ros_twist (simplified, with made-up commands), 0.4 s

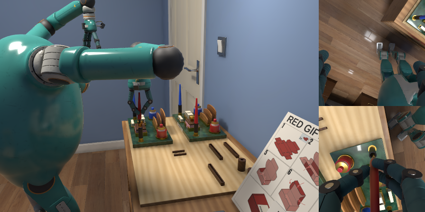R 322 -208 171, -1 1 -100, -75 66 2, 3, tips 0 -10 145, 12 8 147, -12 11 146. L 358 254 383, 0 -1 -100, 0 -100 1, 126, tips 0 75 145, 12 -74 147, -12 -74 147. Base. Camera -242 -1034 507, 60 74 -31, 77 -63 -3

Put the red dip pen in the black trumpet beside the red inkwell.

right_twist: {linear: {x: 0.003, y: 0.001, z: -0.031}, angular: {x: -0.03, y: -0.05, z: 0.00}}
right_gripper: {position: 0.000}
right_thumb: {thumb_x: 0.000, thumb_y: 0.000, thumb_z: 0.000}
right_index: {index_x: 0.000, index_y: 0.000, index_z: 0.000}
right_middle: {middle_x: 0.000, middle_y: 0.000, middle_z: 0.000}
left_twist: {linear: {x: 0.000, y: 0.000, z: 0.000}, angular: {x: 0.00, y: 0.00, z: 0.00}}
left_gripper: {position: 0.126}
left_thumb: {thumb_x: 0.000, thumb_y: 0.000, thumb_z: 0.000}
left_index: {index_x: 0.000, index_y: 0.000, index_z: 0.000}
left_middle: {middle_x: 0.000, middle_y: 0.000, middle_z: 0.000}
cmd_vel: {linear: {x: 0.000, y: 0.000}, angular: {z: 0.000}}
